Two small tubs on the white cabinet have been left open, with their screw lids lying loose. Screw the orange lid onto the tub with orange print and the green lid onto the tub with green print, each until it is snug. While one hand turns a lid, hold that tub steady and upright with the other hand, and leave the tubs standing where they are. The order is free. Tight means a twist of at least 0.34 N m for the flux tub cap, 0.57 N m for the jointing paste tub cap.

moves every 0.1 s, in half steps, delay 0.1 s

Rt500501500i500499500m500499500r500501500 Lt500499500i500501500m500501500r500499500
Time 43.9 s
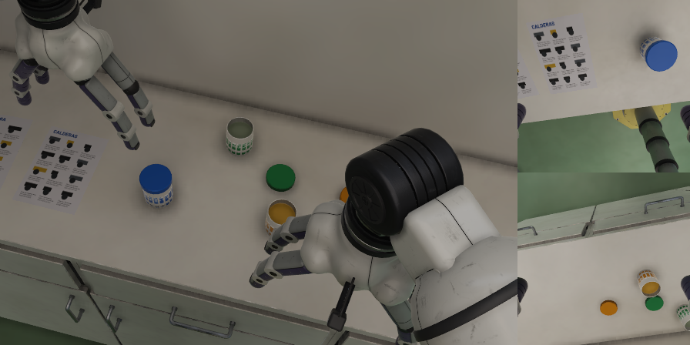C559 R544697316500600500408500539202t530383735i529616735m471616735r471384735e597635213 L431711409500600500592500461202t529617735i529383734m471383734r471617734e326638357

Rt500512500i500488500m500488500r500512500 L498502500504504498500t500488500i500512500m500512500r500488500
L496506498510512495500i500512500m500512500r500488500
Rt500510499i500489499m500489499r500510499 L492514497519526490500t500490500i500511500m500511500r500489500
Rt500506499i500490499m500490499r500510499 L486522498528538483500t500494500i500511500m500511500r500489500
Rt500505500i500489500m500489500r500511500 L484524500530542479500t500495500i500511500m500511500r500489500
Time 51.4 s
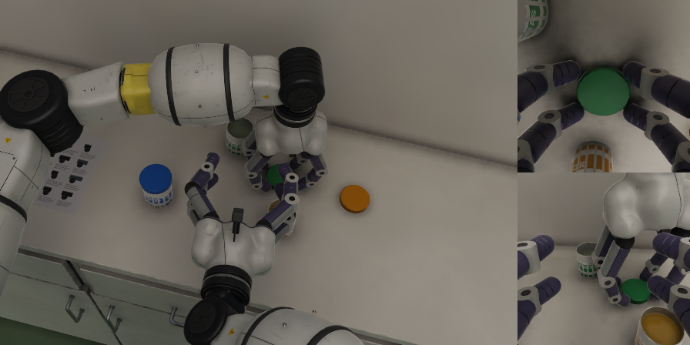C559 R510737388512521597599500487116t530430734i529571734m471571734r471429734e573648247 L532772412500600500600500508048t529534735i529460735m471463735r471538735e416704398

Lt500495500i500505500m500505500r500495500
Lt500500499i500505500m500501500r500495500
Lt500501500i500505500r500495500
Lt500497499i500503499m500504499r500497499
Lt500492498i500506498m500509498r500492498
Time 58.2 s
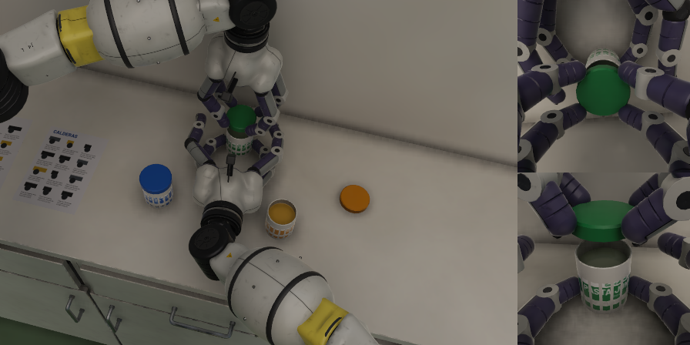C559 R506766433512521597599500487149t530404733i529579736m471541734r471459734e567699271 L507746434500600500405500532036t530528734i529467734m471465734r471532734e396682398

hold
hold
L500506500
L500514498
L500522498
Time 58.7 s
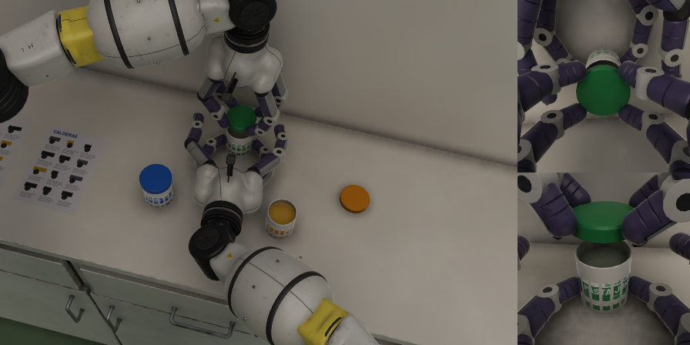C559 R506766433512521597599500487164t530400733i529590734m471541734r471459734e567699271 L507747434500600500405500532036t530528734i529467734m471465734r471532734e396682398

L500524498
L500522498
L498518500
L498514500
L500510502
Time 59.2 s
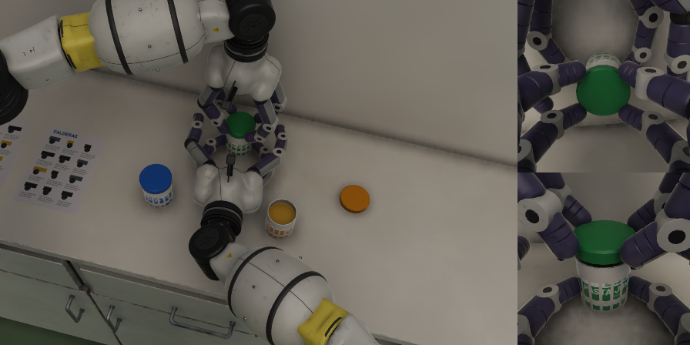C559 R506766433512521597599500487165t530400733i529590734m471541734r471459734e567699271 L506752434500600500405500532036t530528734i529467734m471465734r471532734e396685398

L500508500t499492498i501511497m501515496r501487496
hold
L500506500
hold
hold
L500506500500524500500t500486495i501519494m501523492r501478492
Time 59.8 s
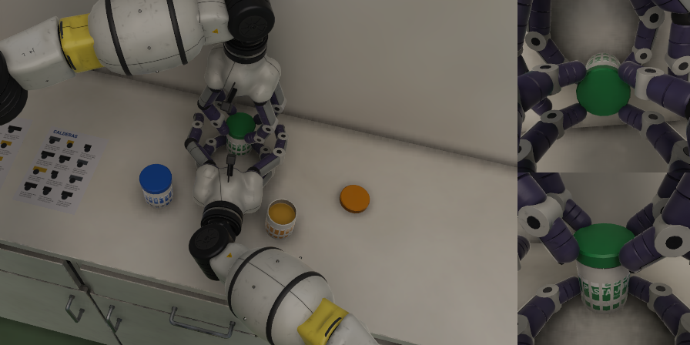C559 R507766433512521597599500487165t530400733i529590734m471541734r471459734e567699271 L506753434500600500405500532036t529529734i529467734m471465734r471532734e395685399

L500506500500550500500t500479492i501530489m501533488r501468487
L500506502500574500500t500478492i501531489m501534487r501467487
L500506502500590500500t499479492i501530489m501534487r501467487
L500506500500600500500i501530489m501533487r501467487
L500506500500602500500i501530489m501533487r501467487e502506502
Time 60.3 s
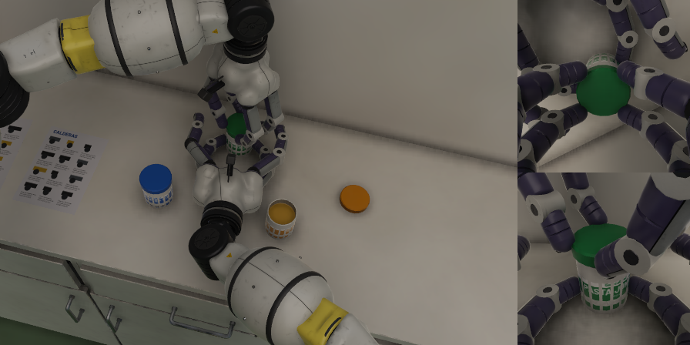C559 R507766433513521597599500487165t530400733i529590734m471541734r471459734e567699271 L506753434500600500439500579034t530527734i529468733m471466734r471531734e395687399

L502506500500598500500
L502506500500602500500
L502506500502598500500
L502506500502602500500
L502506498500600500500
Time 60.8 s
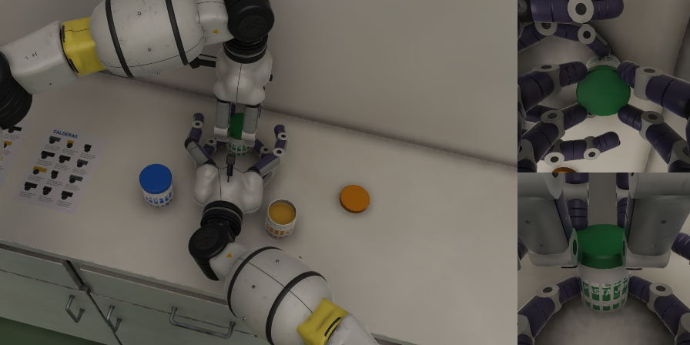C559 R507766433513521597599500487165t530400733i529590734m471541734r471459734e567699271 L506753434500600500524500597033t530527734i529468733m471466734r471531734e396689399

L502506498500602500500e498504500
L502506498500600500500
L502506498500600500500
L502506500500600500500
L500506498500600498500
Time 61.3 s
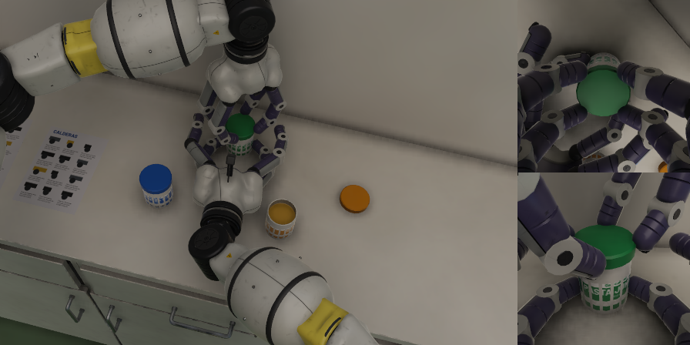C559 R507766433513521597599500487165t530400733i529590734m471541734r471459734e567699271 L507753434500600500591500541033t530527734i529468733m471466734r471531734e396691400

L500506498500602500500
L500508498500598500500e502504502
L502510498500600500500e502504502
L500512498500602500500e498508502
L500514498500600500500e498510502
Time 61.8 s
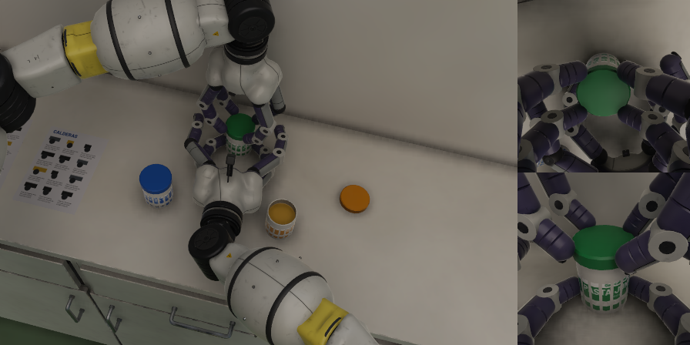C559 R506766433512521597599500487165t530400733i529590734m471541734r471459734e567699271 L507753434500600500588500453033t530527734i529468733m471466734r471531734e396692400

L500516498498600500500i501530489m501533488r501468487
L500518498498596500500
L500518500500586500500
L498518500500574502500t499479491i500531488r500469488
L498518500500560502500
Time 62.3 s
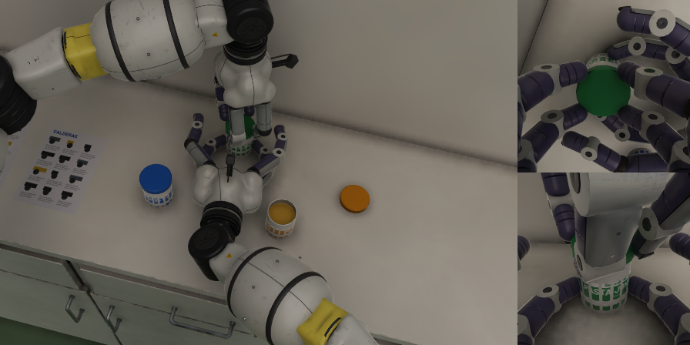C559 R506766433512521597599500487165t530400733i529590734m471541734r471459734e567699271 L507754434501600501522500402033t530527734i529468733m471466734r471531733e396694400

L500518500498548500500
L498518500498540500500
L500518500498536500500
L500518500500534502500
L500518500500534502500
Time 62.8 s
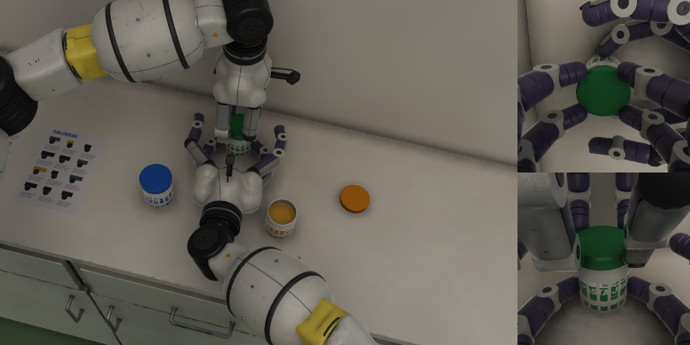C559 R507766433513521597599500486165t530400733i529590734m471539733r471458735e566699272 L507754434501600500484500401033t530527733i529468733m471466733r471531733e396695401

L500518500498534500500
L500518500498532500500e498502500
L500518500498526500500
L502518500500520500500
R500502502500500500500 L500502502500494500500
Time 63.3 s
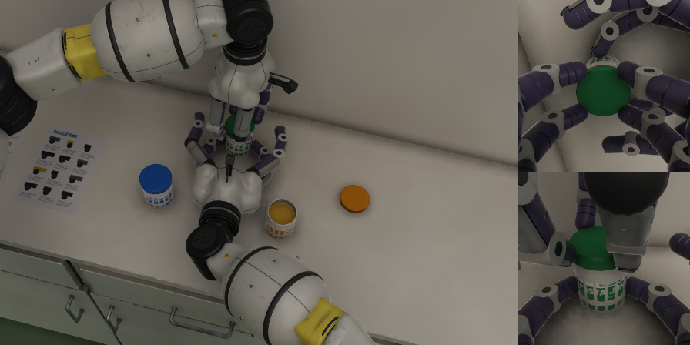C559 R507766433514521597599500485165t530400733i529590734m471538732r471457735e566700272 L506754434500600500462500407033t531526733i529468733m471467733r471531733e396695400

hold
hold
hold
hold
Rt500497500i500507499m500484496r500518495 L500500500t499489496i500516495m500517495r500484495
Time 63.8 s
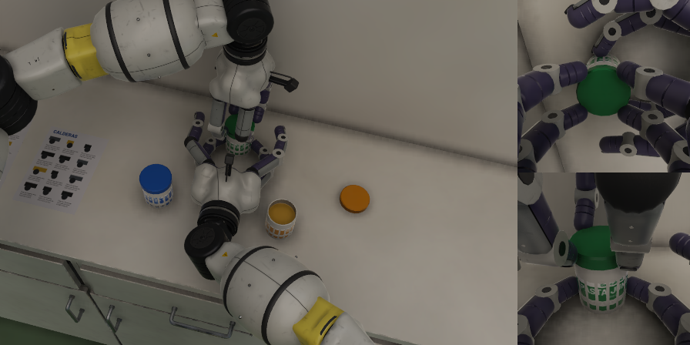C559 R507766434515521597599501484165t530400733i529590734m471538732r471457735e565700272 L506754434500600501467501406033t530527733i529468733m471467734r471531733e396695400

R502500500500498498500t500499500i500501500m500499500r500501500 L500500500498502500500t499500500i500501500m500501500r500499500
Rt500504500i500495500r500501500 L500498500t500502500i500498500m500498500r500502500
Rt500508501i500490501r500502500 L502496500t500504500i500496500m500496500r500504500
Rt500509501i500490500m500499500 L502482500t500513500i500490500m500490500r500510500
R500498498t500509501i500491500 L500462500t499525500i500475500m500475500r500525500
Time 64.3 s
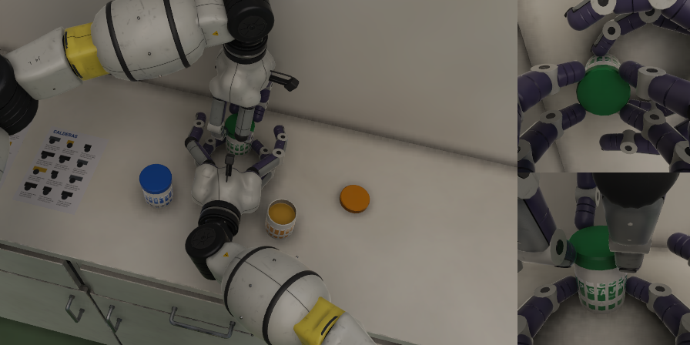C559 R507766433515521597599500485156t530405734i529586734m471539733r471455736e566699272 L506753434500600500466500406041t531531734i529465734m471463734r471535734e396695400

R499486492t500507501i500491500 L500430500t499525500m500477500
R496466482i500491500r500504499 L502404498t499515500i500487500m500488500r500514500e515442486
R494434466i500492500m500497499r500504499 L509388493500496500500m500498500r500504500e524422479
R495408450r500505499 L523386485500490500500t500501501i500500501e537410472
R502404431498504500500r500505499 L553416472502476502500e559422467
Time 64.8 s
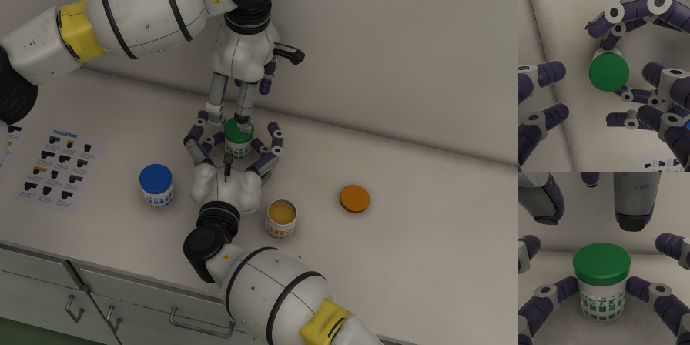C559 R506757428514520597599500485134t530413735i529573734m471540733r471455735e568694270 L508731433501600499468499405090t529558734i529442734m471441734r471558734e399684398

R511412416498508500500m500496499 L582446459502464502500e581442467
R521430401500510500500r500506499 L603476448502456502500e595464467
R530448392500514500500m500495499 L609492446502454502500
R534460388500516500500r500506499 L609500446502454500500
R536466385500518500500m500494499r500507499 L609502446502454500500
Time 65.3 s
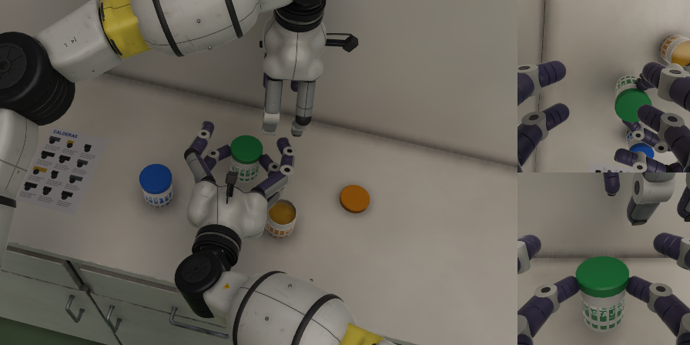C559 R510739407520521596598500480133t530413735i529572734m471540733r471456735e578674259 L527721423500600499499499400090t530558735i529442735m471442734r471558734e420670389

R535484383500520500500 L608504444502452498500
R536510389500522498500m500493499 L607510444502454498500
R530552404500522498500r500507498 L601532449504452498500
R526584423500522498500m500493498e487542530 L593554453504450498500
R520596443500520498500m500492498r500508498 L582578461502450498500
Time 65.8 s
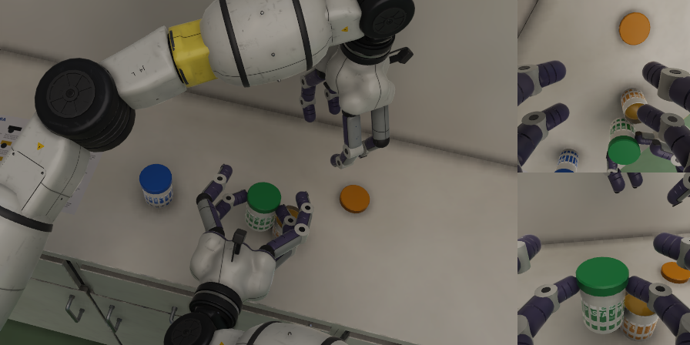C559 R520741375534521592594501465133t530413735i529572734m471540733r471456735e584667252 L557725408499600499546500411090t530558735i529443735m471442734r471558734e446670378

R513590456500518498500 L569590468502454498500
R507566469498514498500 L557590472502458498500
R506540481498510498500m500492498r500509498 L548576477502466496500
R503524490 L534556484502476496500
R502514496498504500500m500494498 L521538492502486496500
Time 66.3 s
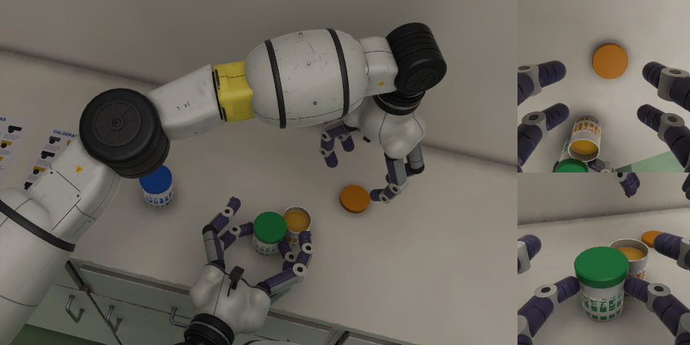C559 R523757366543520588590500456133t530413735i529572734m471537732r471456735e581678258 L573745400499600500577501436090t530558735i529443735m471442734r471558734e461679371

R502506500m500495499 L508518497502494498500
Rm500496499r500508499 L502506500500498498500
hold
Rm500497499
hold
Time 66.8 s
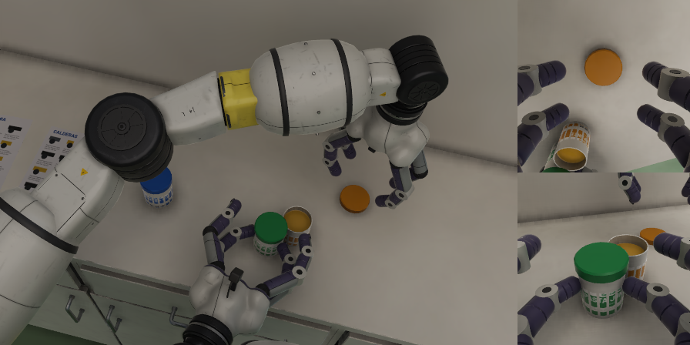C559 R523758366544521588589500455133t530413735i529572734m471536732r471458735e581679259 L575749399500600500580500439090t530558735i529443735m471442734r471558734e462681371

hold
Rm500498500
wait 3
Rm500498500
hold
Rr500506499
Rm500498499
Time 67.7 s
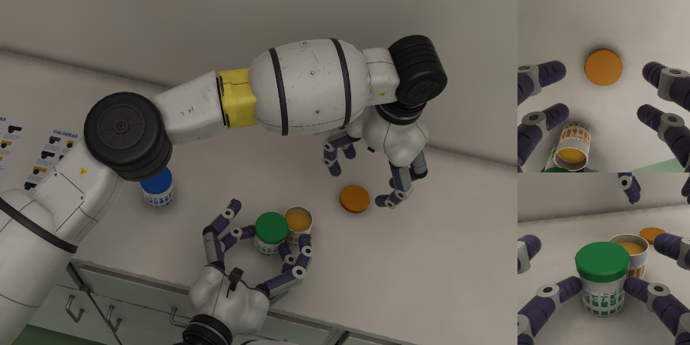C559 R523758366544521587589500455133t530413735i529572734m471538733r471459735e581679259 L575749399500600500579500439090t530558735i529443735m471442734r471558734e462681371

Rr500505499
hold
hold
Rr500504499
hold
Rm500498500
hold
Rr500503499
hold
hold
Rm500499500
Rr500503500
hold
Rr500502500
hold
Rm500499499
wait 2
Rr500501500
hold
Rm500499500
L500508500t500495500i500505500m500505501r500495501
Rr500501500 L500528500
L498554500t500495500i500505500m500505500r500495500
L498580500t500495500i500505500m500506500r500495500e486532520
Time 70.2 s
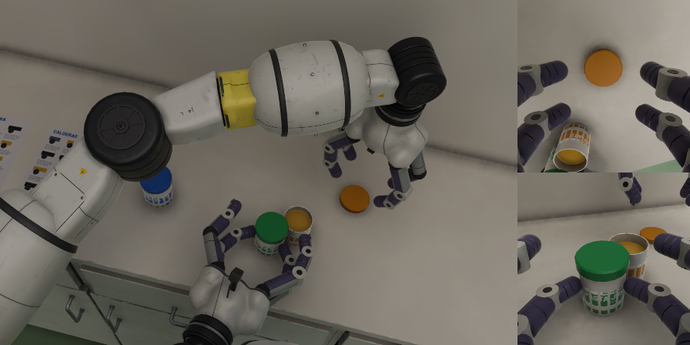C559 R523759366544521587589500455133t530413735i529572734m471538732r471458735e581679259 L575751399500600500579500439083t530554735i529446735m471445735r471554735e462682372

L500588498t500495500i500505500m500506500r500495500e486532518
L500582496t500494500i500505500m500505500r500495500
Rm500500501r500501500 L500560498t500494500i500506500m500505500r500495500
Rr500501500 L500538500t500494500i500506500m500506500r500495500
Rr500501500 L500522502t500494500i500506500m500506500r500495500
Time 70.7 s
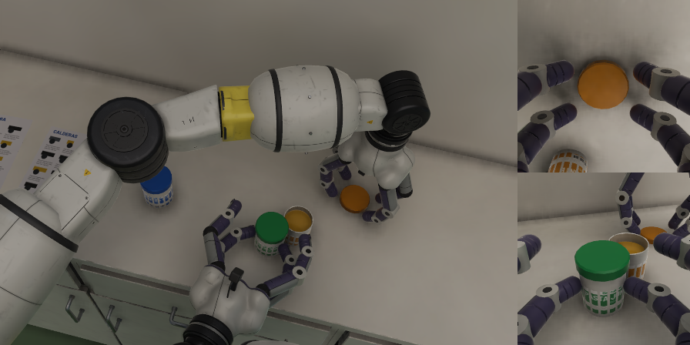C559 R523759366544521587589500455133t530413735i529572734m471538732r471458735e581679259 L575770399499600500579501439067t530546735i529453735m471453735r471547735e460690376

Rr500500499 L500508502t500494500i500506500m500506500r500495500
Lt500494500i500505500m500505500r500495500
Rm500499499 Lt500494500i500505500m500505500r500495500
Rr500500501 Lt500494500i500505500m500505500r500495500
Rr500500501 Lt500494500i500505500m500505500r500495500
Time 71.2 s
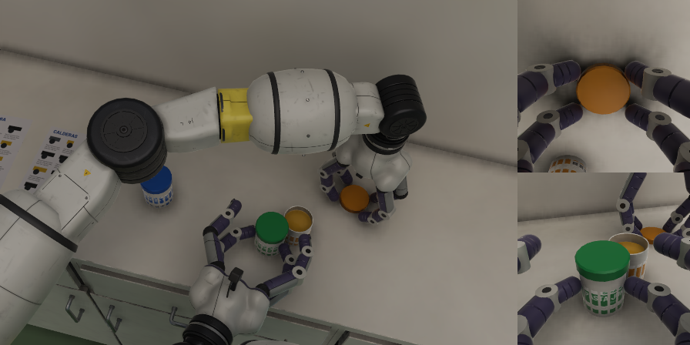C559 R523759366544521587589500455133t530413735i529572734m471538733r471458734e581679259 L575772399500600500580500439050t530536735i529461735m471461735r471541734e459691376

Lt500494500i500505500m500505500r500495500
Lt500500499i500501500m500501500r500495500
Lt500500499r500495500
L500508500r500495500
Lm500499500r500496500
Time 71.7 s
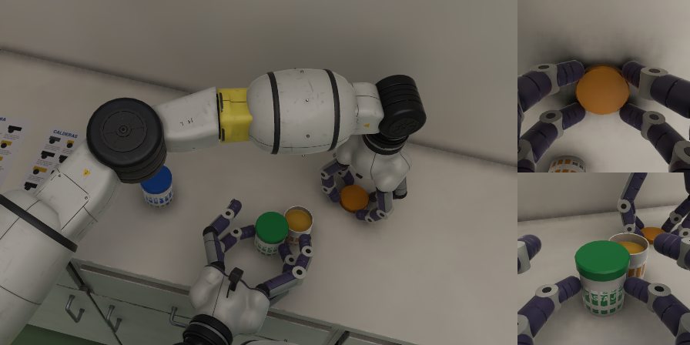C559 R523759366544521587589500455133t530413735i529572734m471538732r471457735e581679259 L575772399500600500579500439044t530534735i529464735m471464735r471533734e459691376

Lr500495500
Lt500498499i500503499m500503499r500498499
Lt500495499i500509498m500509498r500494498
Lt500491497i500514496m500514496r500489496
Li500514496m500514496r500488496
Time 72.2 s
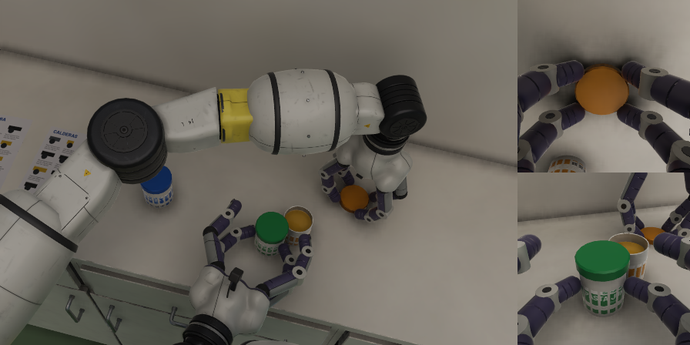C559 R523759366544521587589500455133t530413735i529572734m471538732r471457735e581679259 L575772399500600500579500439042t530533734i529465734m471464734r471530734e459691376

Lm500512497
Lt500492498i500512497
Lr500488497
hold
hold
hold
hold
hold
Rr500501499
hold
hold
hold
hold
hold
Rm500500501
Rr500500501
hold
Rm500499500
hold
Rm500499499
hold
hold
Rr500500499
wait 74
Li501512497m501511497r501488496
hold
hold
hold
hold
hold
hold
hold
hold
hold
hold
hold
hold
hold
hold
hold
hold
Rt500503500m500509500r500491500
Lt499492497i501512497m501510497r501488496
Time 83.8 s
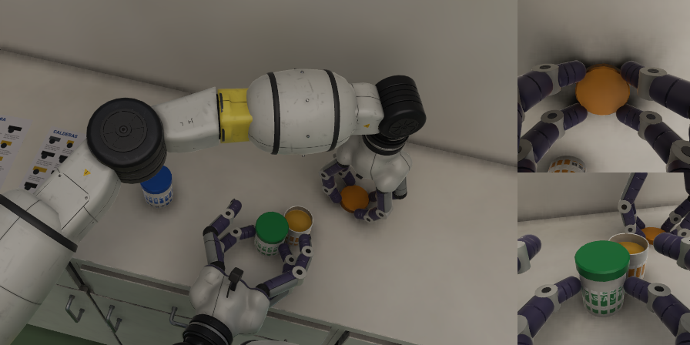C559 R523759366544521587589500455133t530413735i529572734m471538733r471457735e581679259 L575772399500600500579500439039t530531734i529466734m471466734r471529734e459691376

Rm500510500
Rm500508501 Li501512497m501510497r501488496
Li501512497m501511497r501488496
hold
Rm500501501
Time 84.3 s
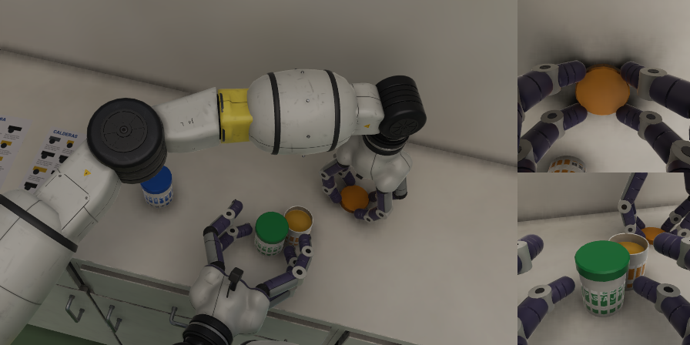C559 R523759366544521587589500455130t530416735i529572734m471551733r471448735e581679259 L575772399500600500579500439039t529531734i529466734m471466734r471529734e459691376

Rm500500501
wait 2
R503500510
R506500517
R506500517
R505500511
R503500506
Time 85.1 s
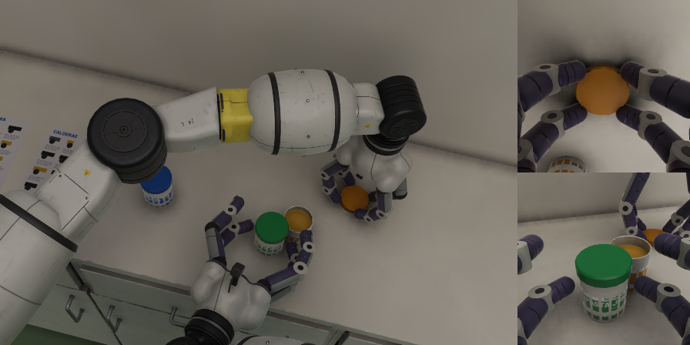C559 R524759369544521587589500455130t530416735i529572734m471552734r471448735e580679259 L575772399500600500579500439039t529531734i529466734m471466734r471529733e459691376

hold
hold
Rm500491500r500509500
Rm500495502r500505502
Rm500494502r500506502
Rm500494502r500506502
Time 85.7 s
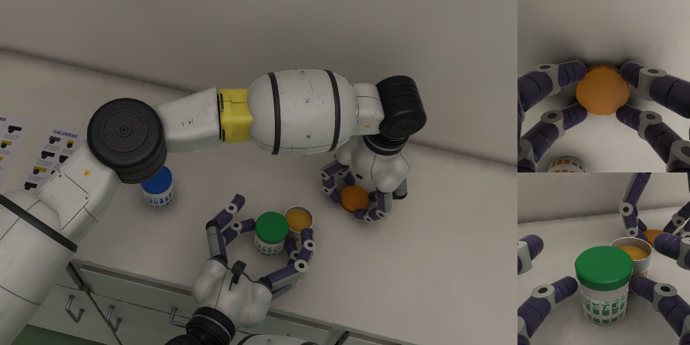C559 R524759369544521587589500455130t530416735i529572734m471547735r471454735e581679259 L575772399500600500579500439039t529531734i529466734m471466734r471529733e459691376

Rm500494502r500506502
Rm500494502r500506502
Rm500494501r500506501
Rm500494502r500507501
Rm500492501r500509500
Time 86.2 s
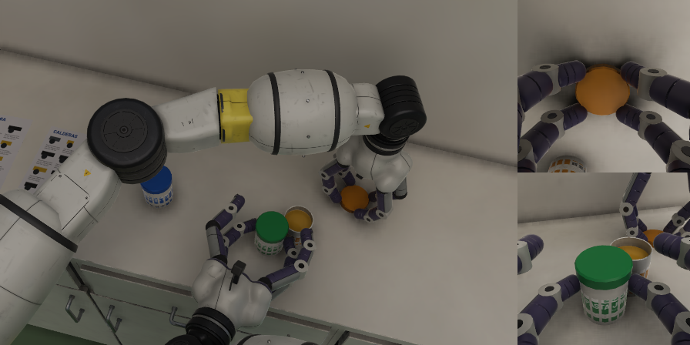C559 R524758369544521587589500455130t530416735i529572734m471542739r471458739e581679259 L575772399500600500579500439039t529531734i529466734m471466734r471529733e459691376

Rm500492500
hold
hold
R494496503
R486490504
R471480509
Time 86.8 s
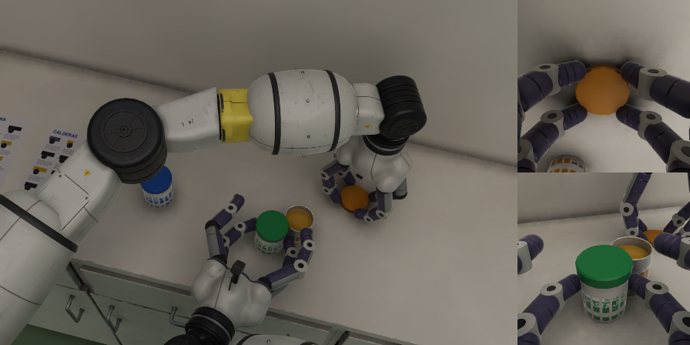C559 R523758369544521587589500455130t530416735i529572734m471542741r471458740e580679259 L575772399500600500579500439039t529531734i529466734m471466734r471529733e459691376

R460474519500498500500
R450472540500492500500
R450476562500488500500
R458482579500486500500
R470488590500484500500e495510507
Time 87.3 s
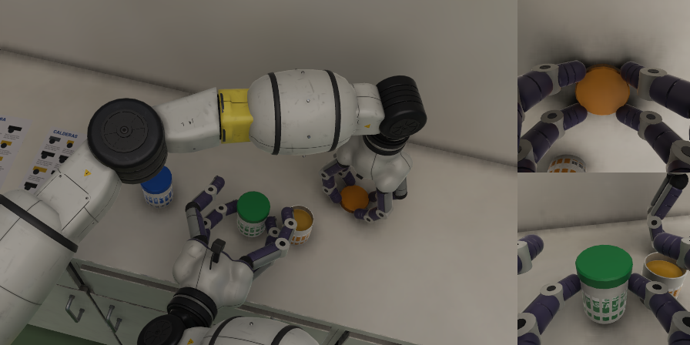C559 R512752379540521589591499459130t530416735i529572734m471542741r471458740e574676262 L575772399500600500579500439039t529531734i529466734m471466734r471529733e459691376

R484492594502482502500e502514504
R494498595502480502500e508516501
R501498597502480500500
R501498597500480500500
R501498597500480502500
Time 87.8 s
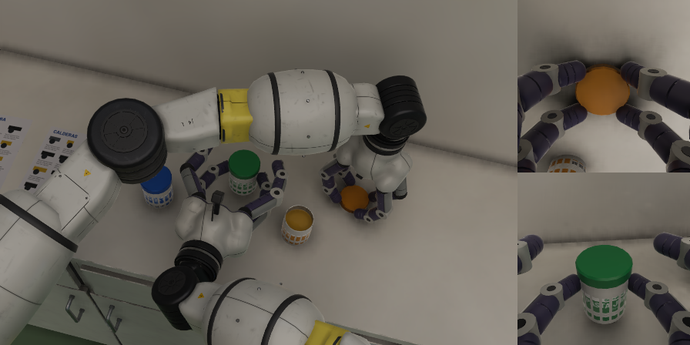C559 R509751405529521593595499470130t530416735i529572734m471542741r471459740e570680265 L575772399500600500579500439039t529531734i529466734m471466734r471529733e459691376

R501500597500480502500
R500506593500480502500
R499512579500482500500
R496520559502484500500
R496526537502488502500
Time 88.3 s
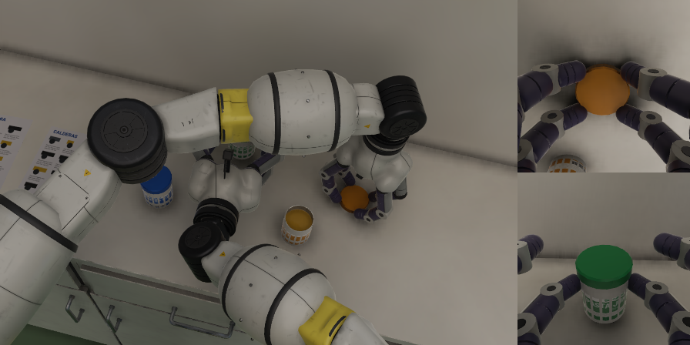C559 R507753428517521596599499483130t530416735i529572734m471542741r471459741e567686268 L575772399500600500579500439039t529531734i529466734m471466734r471529733e459691376

R498528518502490502500
R501522508
R500516502
R500510500
hold
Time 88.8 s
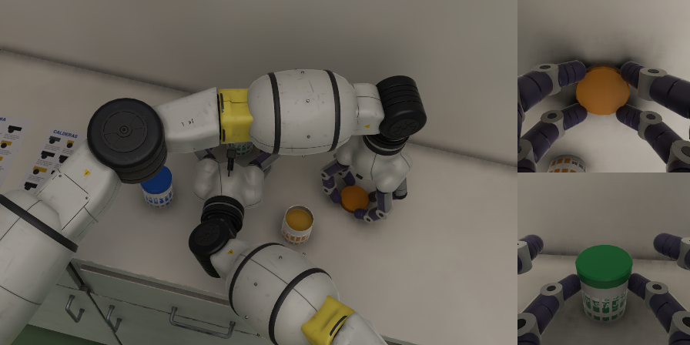C559 R506758432512521597599500488130t530416735i529572734m471542741r471459741e567692270 L575772399500600500579500439039t529531734i529467734m471466734r471529733e459691376

hold
Rt500511500i500501501m500511501r500489501
Rm500514502r500486502
Ri500501500m500514501r500486501
R500502500m500507499r500493499
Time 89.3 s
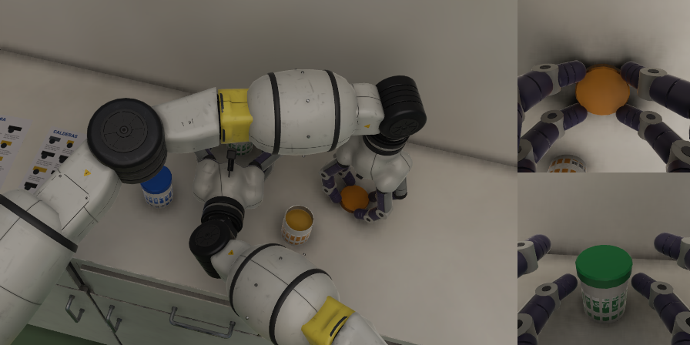C559 R506758432511520597599500488121t530426735i529573735m471553742r471448742e568692270 L575772399500600500579500439039t529531734i529466734m471466734r471529733e459691376

Rm500506498r500494498
Rm500506498r500494498
Rm500505498r500495498
Rm500505498r500495498
Rm500505498r500495498
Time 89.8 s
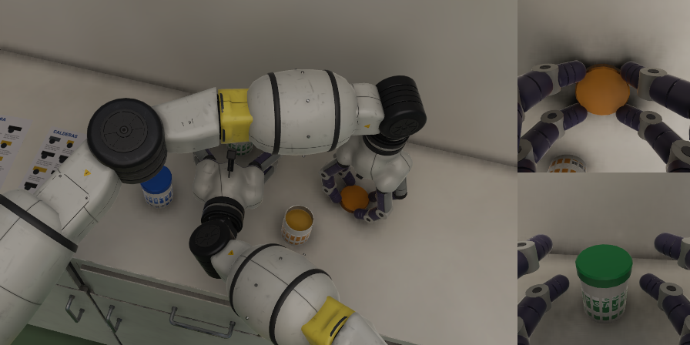C559 R506758432511521597599500488120t530427735i529573735m471561740r471439739e568692270 L575772399500600500579500439039t529531734i529466734m471466734r471529733e459691376

Rm500505498r500495498
Rm500505498r500495498
Rm500505497r500495497
R500500498t500505499i500494500m500497497r500506497 L500502500
R500494486498502500500t500511499i500488500m500490498r500511498 L500490500
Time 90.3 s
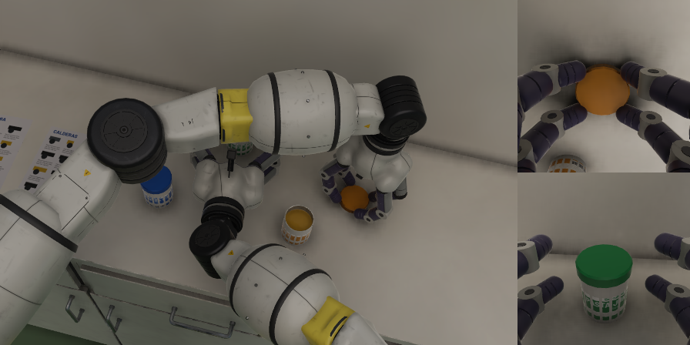C559 R506758432511521597599500488120t530427735i529573735m471568736r471432736e568692270 L575772399500600500579500439039t529531734i529466734m471466734r471529733e459691376

R501484470500504500500t500512500i500488500m500489499r500511500 L500472500500498498500
R500466442500506500500t500512500i500488500m500495500r500505500 L500438500500480498500
R497454416500508500500t500505500i500495500m500495500r500503500 L500412500500460500500
R499444400500510500500t500505500i500495500e525440471 L500408498500436500500
R499442396500512500500t500504499i500494499m500493499r500508499e523440469 L500418498500420502500
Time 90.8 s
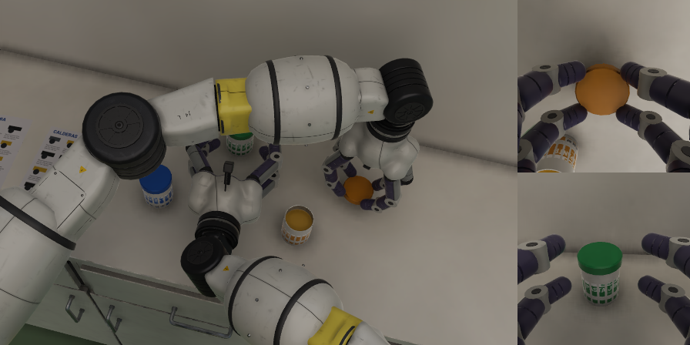C559 R506751418515520597599500485089t530443734i529558735m471557735r471444734e572685266 L575759399501600500590499455039t529531734i529466734m471466734r471529733e459686375

R499444396498512500500t500502500i500498500m500499500r500501500e517440470 L496434500498412502500
R501446397498514498500e513442470 L493444495498414500500
R506456393500514498500e511448473 L485454492500412502500
R516472394500514500500e515458472 L476462487500414502500
R533502398500514500500e518478478 L470478481500416502500
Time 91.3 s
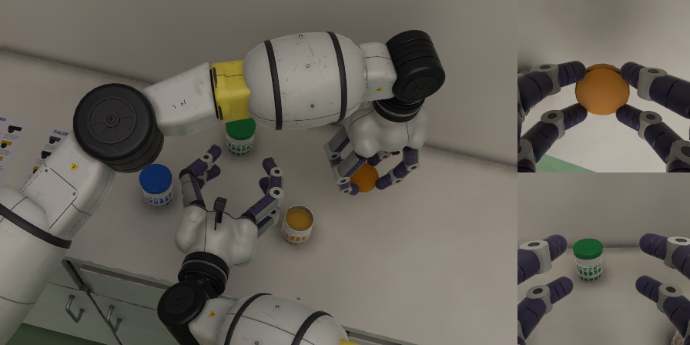C559 R507738390523521595597500477084t530445734i529555735m471555735r471446734e578670257 L573744398500600501594499533039t529531734i529466734m471466734r471529733e459676372

R548530408500516498500e524498483 L463490476498418500500
R555546413500516498500 L455498473498418500500e448462518
R557552417500514498500 L451502471496418500500e445460516
R563558429500516500500 L446506466496418500500
R569568448500516500500 L446508468496418500500
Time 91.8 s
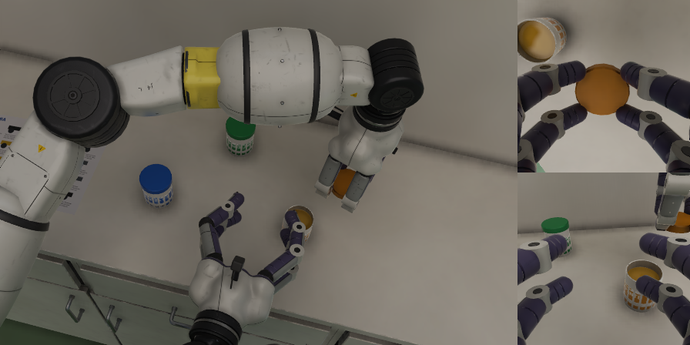C559 R520746366532521593595500468084t530445734i529555735m471555735r471446734e587669251 L562742391501600502545498589039t529531734i529466734m471466734r471529733e446666376

R566570497500516498500 L444510470494416501500
R563568541500516498500 L444510466494414503500
R549558565498514498500 L444508464494414503500
R537544558498510500500 L444510468494416501500e450466503
R524528540498508500500 L448508469496422500500e454468501
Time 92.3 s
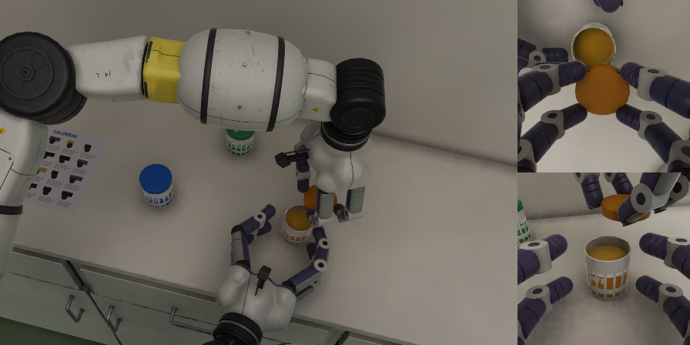C559 R535763371542520589591500458084t530445734i529555735m471555735r471446734e589679254 L548745382500600502469498595039t529531734i529466734m471466734r471529733e431658380

R517518524 L455504473496432500500e462472500
R509510513 L468504479496450502500
L479504488496468502500
L489502491496486502500
hold
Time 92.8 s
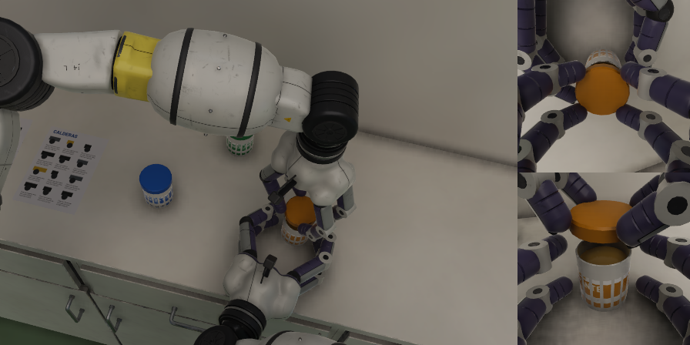C559 R539766376544521587589500455084t530445734i529555735m471555735r471446734e588683256 L539746377500600501427499569039t529531734i529466734m471466734r471529733e421651379

hold
hold
R500500500t500503500i500496500m500496500r500503500
Rt500505500i500495500m500495500r500505500
Ri500495500m500495500 L500500500500498500500
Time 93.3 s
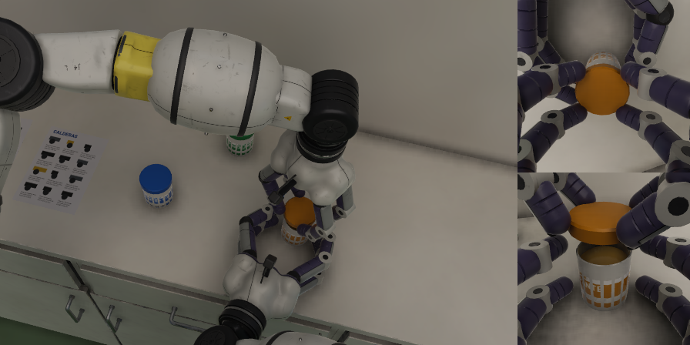C559 R539766376544521587589500455081t530447734i529553735m471553735r471447734e588683256 L539746377500600500428500569039t529531734i529466734m471466734r471529733e421651379

Rt500505500i500495500m500495500r500505500
Rt500505500i500495500m500495500r500505500
Rt500505500i500495500m500495500r500505500
Rt500505500i500495500m500495500r500505500
Rt500505500i500495500m500495500r500505500
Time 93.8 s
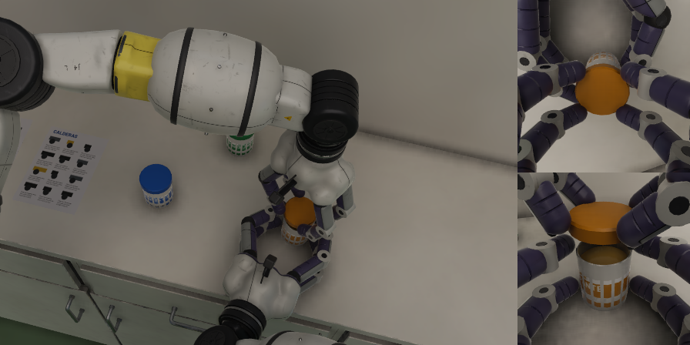C559 R539766376544521587589500455066t530455734i529546735m471546735r471454734e588683256 L539746377500600500427500568039t529531734i529466734m471466734r471529733e421651379

Rt500505500i500495500m500495500r500505500
Rt500504500i500499500m500499500r500501500
Rt500502500i500496499m500496499r500504499
Rt500511497i500482495m500483495r500517495
Rt500519494i500470491m500470491r500529491
Rt500523493i500466489m500466489r500535489
